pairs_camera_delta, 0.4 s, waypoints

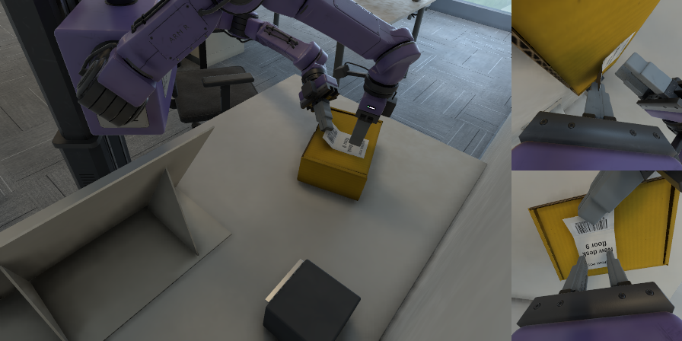R 246 -86 795, -12 69 71, 40 -62 67, 36. L 175 -110 825, 13 92 -37, 60 -37 -71, 0. Base. Camera 596, 5 -71 -70

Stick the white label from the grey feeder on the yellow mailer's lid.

R: position x=-2 y=+17 z=+18 rotation rx=+0.1 ry=+0.2 rz=-0.1 | L: position x=-1 y=+3 z=+3 rotation rx=+0.1 ry=+0.0 rz=+0.7 grip=-1 | base forward=+0 left=+0 turn_left=+0.0
